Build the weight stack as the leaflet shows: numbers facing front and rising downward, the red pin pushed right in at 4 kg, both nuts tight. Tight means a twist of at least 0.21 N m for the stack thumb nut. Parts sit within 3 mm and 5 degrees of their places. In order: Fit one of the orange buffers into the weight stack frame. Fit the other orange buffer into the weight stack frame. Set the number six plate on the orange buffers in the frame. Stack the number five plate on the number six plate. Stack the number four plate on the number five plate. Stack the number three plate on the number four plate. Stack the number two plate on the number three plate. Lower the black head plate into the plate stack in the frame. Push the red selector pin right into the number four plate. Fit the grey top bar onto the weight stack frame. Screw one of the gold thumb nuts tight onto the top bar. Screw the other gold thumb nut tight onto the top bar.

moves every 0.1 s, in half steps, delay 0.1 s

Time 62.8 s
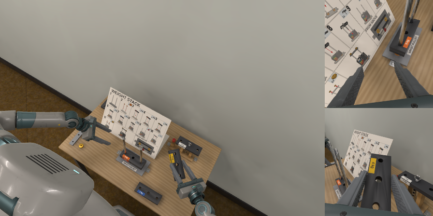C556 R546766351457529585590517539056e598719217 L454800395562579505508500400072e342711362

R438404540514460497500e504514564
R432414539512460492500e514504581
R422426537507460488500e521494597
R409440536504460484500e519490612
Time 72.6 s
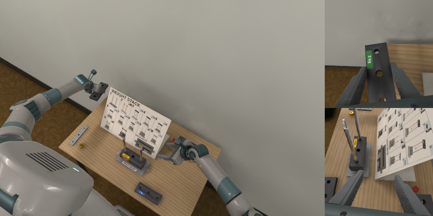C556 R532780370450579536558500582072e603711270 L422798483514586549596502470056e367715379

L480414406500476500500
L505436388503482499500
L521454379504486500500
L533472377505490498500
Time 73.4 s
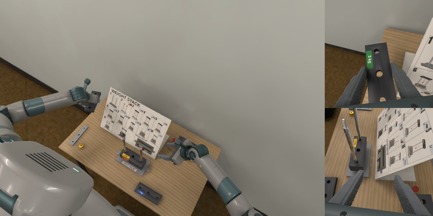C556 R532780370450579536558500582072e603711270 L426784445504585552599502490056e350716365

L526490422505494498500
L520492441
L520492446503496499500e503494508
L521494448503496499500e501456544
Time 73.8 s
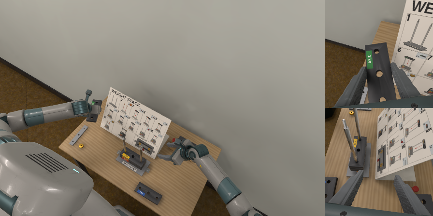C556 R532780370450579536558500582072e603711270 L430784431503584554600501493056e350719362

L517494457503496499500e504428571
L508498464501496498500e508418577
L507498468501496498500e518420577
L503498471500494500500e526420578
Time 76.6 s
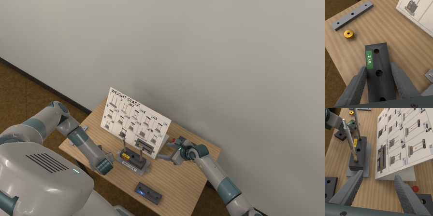C556 R532780370450579536558500582072e603711270 L439826376471582550587500550060e401724384

hold
hold
L502486496498502499500
L506458490496504500500
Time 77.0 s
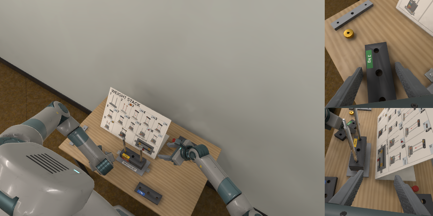C556 R532780370450579536558500582072e603711270 L439826376471582550587500550076e401724384

L515430489490510503500e498462532
L521408491483520504500e499442545
L527396498475528507500e500424554
L526392500472530510500e497416555
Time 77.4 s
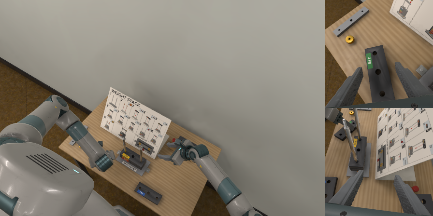C556 R532780370450579536558500582072e603711270 L443812375475586545592506540076e400715391

L529390499471530514500e504414554
L527388498471530514500e511414548
L527384498470532516500e516412545
L526384500472532516500e517412542
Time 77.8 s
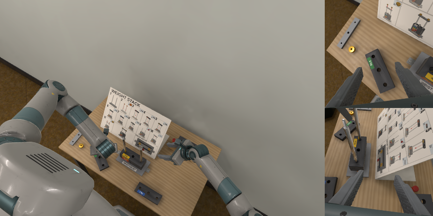C556 R532780370450579536558500582072e603711270 L448792375475591533596520518076e402700400

L525386502474534515500e517412537
L526390506477536510500e509412532
L524402510480536502500e492416525
L521420513483538495500
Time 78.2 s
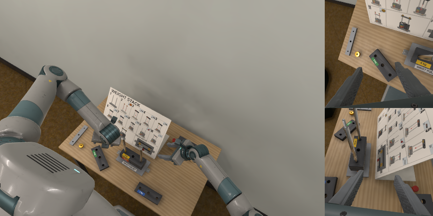C556 R532780370450579536558500582072e603711270 L453772376476594525596527493076e403684406

L517442516486538488503
L512462518487536479500
L510478517487532473500
L508488518489530469500
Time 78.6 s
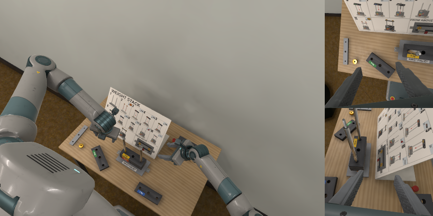C556 R532780370450579536558500582072e603711270 L456764379491598520594515469079e391675406

L507494516487530469500
L507496516487530469500
L507496514484530470500
L507496514482530469500e413476464
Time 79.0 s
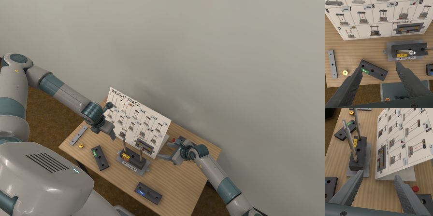C556 R532780370450579536558500582072e603711270 L457763382513599511587494451079e371671401

L506498511482530471503e423478466
L504500510484530472500e435480469
L501502509485532474500
L499506508486536477500
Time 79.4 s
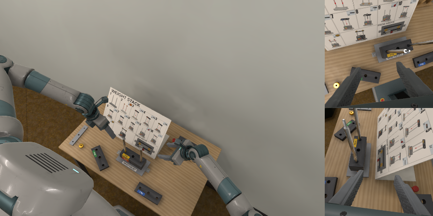C556 R532780370450579536558500582072e603711270 L458763385531595496573474437082e359667395

L495514507489538478500
L492522503495542481500
L487530501502542486500
L486538498507542488500
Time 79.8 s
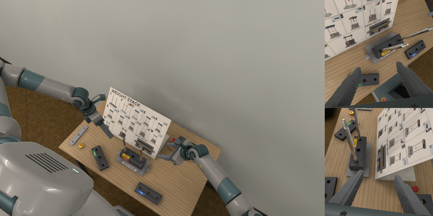C556 R532780370450579536558500582072e603711270 L456767386539590483552463423082e354667392

L484542496512542487500
L483546495516542487500
L481546492516540487500
L481546492516540487500e504516500
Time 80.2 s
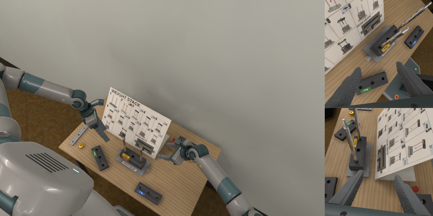C556 R532780370450579536558500582072e603711270 L453775386541589479527467410082e354671391

L481546492514540486500e504516500
L483546493515540485500e504518500
L483546493513540484500
L483544493512540481500
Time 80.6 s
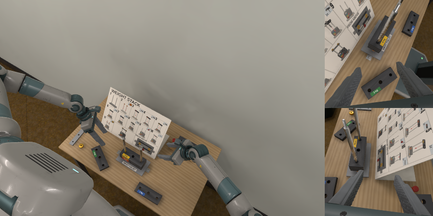C556 R532780370450579536558500582072e603711270 L450784385544587476500474404082e354674391

L482544491509540482500
L482544491510540480500
L484542491508540480500
L482542491506540481500
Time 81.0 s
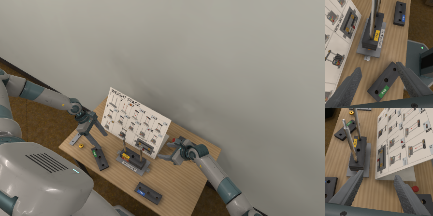C556 R532780370450579536558500582072e603711270 L447793384547583470473480406082e353680389

L482542491506542481500
L485542489504542480500
L485540489502540479500
L483540489500540478500
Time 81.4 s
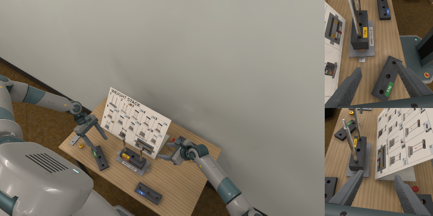C556 R532780370450579536558500582072e603711270 L444801382548577459448487416082e355688387

L481540488499540480500
L481540488499542480500
L481540488497542481500
L481540488497540481500
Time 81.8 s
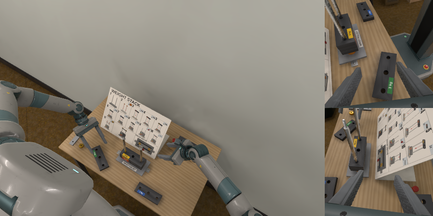C556 R532780370450579536558500582072e603711270 L440808381545571445427494432082e361698387

L483536489496538483500
L485530489495532485500
L490520494496524490500
hold
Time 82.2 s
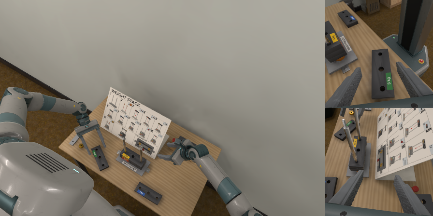C556 R532780370450579536558500582072e603711270 L438814379539564434414500449082e369707386

hold
hold
L499498497
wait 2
L499500497
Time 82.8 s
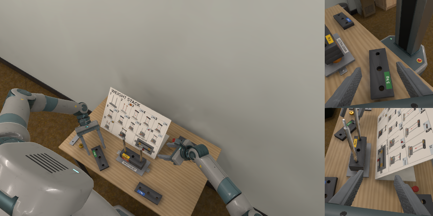C556 R532780370450579536558500582072e603711270 L437815379538564433413500450082e369707386

hold
hold
L501498498
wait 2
L511522483
L521544470e531530493
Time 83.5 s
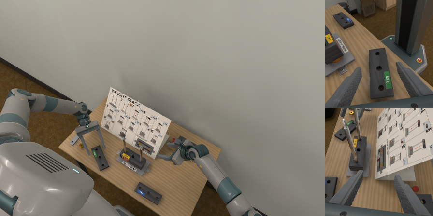C556 R532780370450579536558500582072e603711270 L437816379538564434413500450082e370708386

L525556460e538540492
L520552467502500501500
L514534477
hold
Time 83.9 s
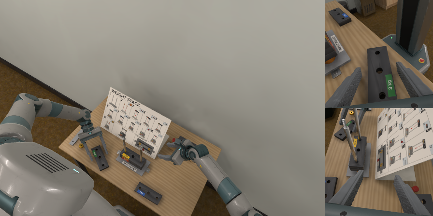C556 R532780370450579536558500582072e603711270 L441825373538564434413500450082e375714384

hold
L499498497500500500463
hold
hold
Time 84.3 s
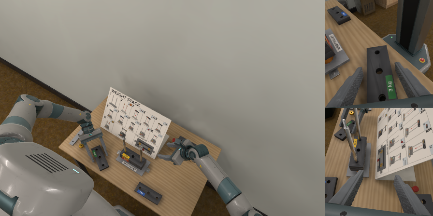C556 R532780370450579536558500582072e603711270 L441826373538564434413500450056e375715384

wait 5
L503498499
hold
hold
L503470499
L505442498
L512406496500498500500
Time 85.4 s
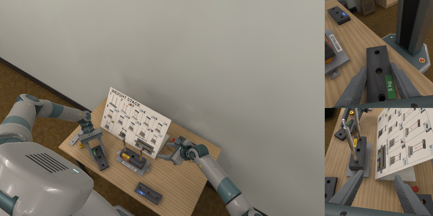C556 R532780370450579536558500582072e603711270 L442823373538565434413500450056e373712385

L515382495498496499500
L522372494498494499500
L527370492499492497500e457426515
L532372491499492497500e464430513
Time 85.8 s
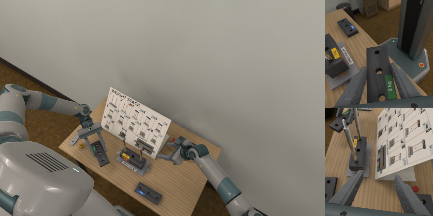C556 R532780370450579536558500582072e603711270 L445802372540566436415500447056e363698388

L534372490498492499500e468434511
L536374491498490499500e471442508
L541374489498488499500e474446505
L548376489497486497500e479448504
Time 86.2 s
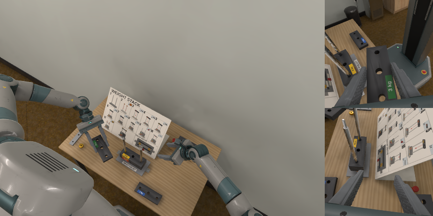C556 R532780370450579536558500582072e603711270 L452780371544566439419500442056e357686389

L557380489499484497500
L567388489499478497500
L580396490498472499500
L594412493498468499500
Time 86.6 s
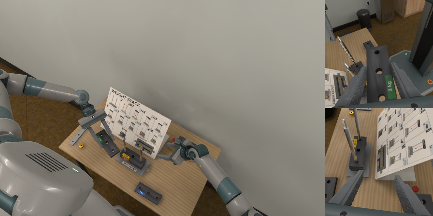C556 R532780370450579536558500582072e603711270 L465759369553566446429500430056e354678390

L607430498498466499500
L618456503499466497500e561498536
L619478505499468497500e576500542
L597504507499474497500e573512534
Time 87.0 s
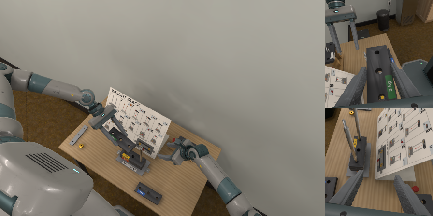C556 R532780370450579536558500582072e603711270 L484752370562565457443500418056e363676396

L565522505499484497500e557518523
L532522502499492497500
hold
hold
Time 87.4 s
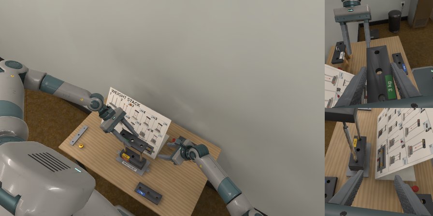C556 R532780370450579536558500582072e603711270 L492756370566564461450500414056e370678399

hold
L499496497
hold
hold
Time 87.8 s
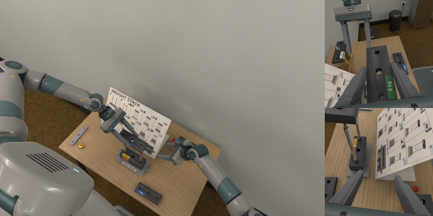C556 R532780370450579536558500582072e603711270 L492756371566564462450500414056e370678399

hold
L500494496
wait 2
L498506495
L496518494
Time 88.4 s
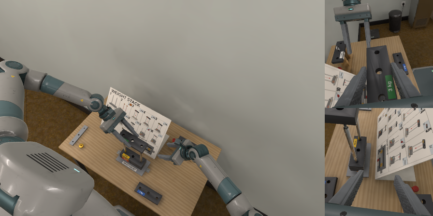C556 R532780370450579536558500582072e603711270 L492757370566564462450500414056e370679399

L496526494
L497526497
L499526497
L499524497
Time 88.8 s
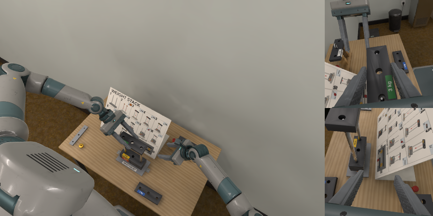C556 R532780370450579536558500582072e603711270 L492763370566564462450500414056e371682398

L500514496
hold
hold
L497494497498500499500
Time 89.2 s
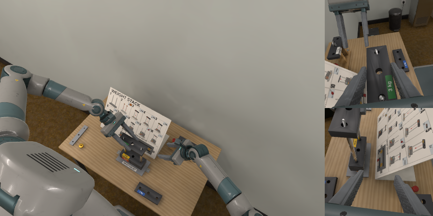C556 R532780370450579536558500582072e603711270 L492766370566564462450500414056e371684398

hold
hold
L500492496
hold
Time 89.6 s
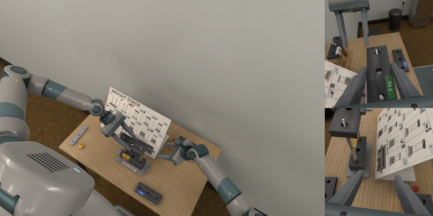C556 R532780370450579536558500582072e603711270 L492766370566564461450500414056e371684398

L500492496
hold
hold
L498492495
L498490495
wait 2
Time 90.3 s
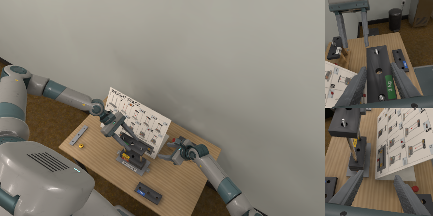C556 R532780370450579536558500582072e603711270 L492765370566564461450500414056e371684398

hold
L498524495
L498558495
L497596497
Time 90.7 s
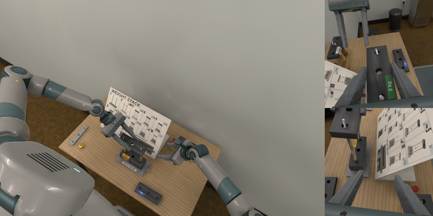C556 R532780370450579536558500582072e603711270 L492770370566564461450500414056e372687397

L497616497
L498626495e530588474
L497624497
L497604497
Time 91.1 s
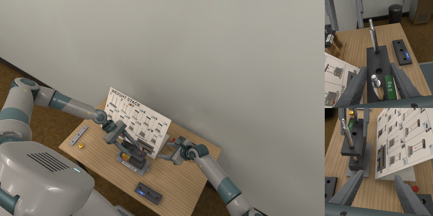C556 R532780370450579536558500582072e603711270 L492792370566564461450499414056e376702392

L497580497
L499556497
L497538497
L500520496
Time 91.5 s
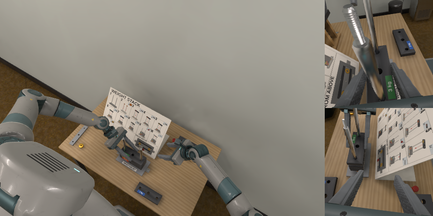C556 R532780370450579536558500582072e603711270 L492805370566564461450500414056e379711388

hold
hold
R493516475501498503500 L500504496500500500516
R488534450504496506503 L494502498
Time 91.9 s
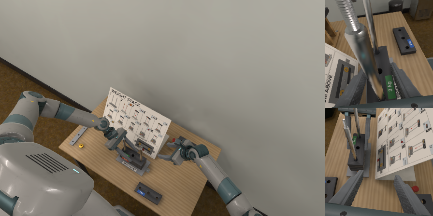C556 R532780369450579536558500582072e603712270 L492806370566564461450500414063e379712388

R481554421505494509500 L475492509
R478562407507494509500 L451474525
R475568397507494509500 L430452538502498501500
R473572396506494511504 L422430544501496503500
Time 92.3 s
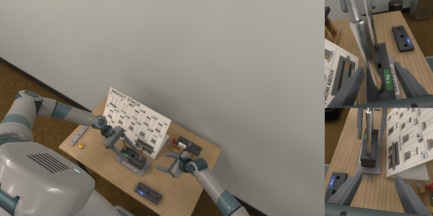C556 R528792354444574537555500584075e602717256 L485802374566564462450500413072e372709387

R473572396506492511500 L434406540500490504500
R475572397506492511500 L451388530499486508500e439402516
R475572397508492512500 L464378524499482508500e446394517
R477572398506494511503 L464382524500480511500
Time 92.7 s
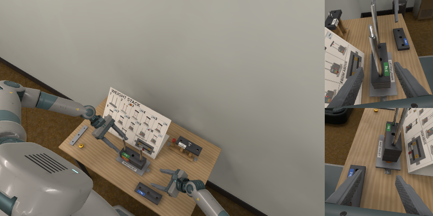C556 R523805335437569537550500586079e600721242 L475784381567567468458498409072e360691389

R480562412505494509500 L456416527505476513500
R485546431504496506500 L447460534508472516500
R491526459 L444524537507464514500
R495512481 L445572538505460513500
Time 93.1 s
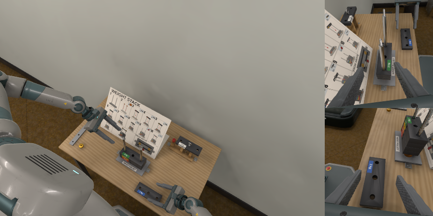C556 R520815322433565537548500588082e597725233 L466775387565574482474499403072e352678388

L451600536503458510500
L454604533503460508500
L458594528501464507500
L465578522502470505500
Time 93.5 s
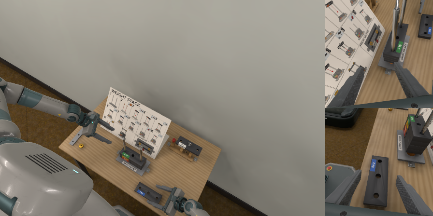C556 R520815322433565537548500588082e597725233 L457793393563578499499500400072e350687384

L477550514501478503500
hold
hold
hold
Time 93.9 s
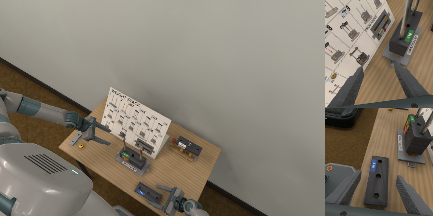C556 R520815322433565537548500588082e597725233 L454800395562578505508500400072e348693380

hold
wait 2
L498498499
hold
L500498500
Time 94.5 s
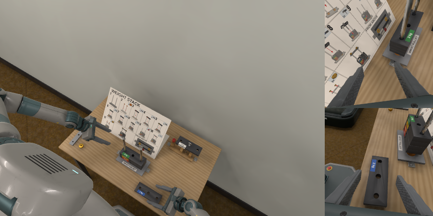C556 R520815322433565537548500588082e597725233 L454800396562579505508500400072e348693380

hold
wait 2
R490512504
R481526510
R472540515502498501500
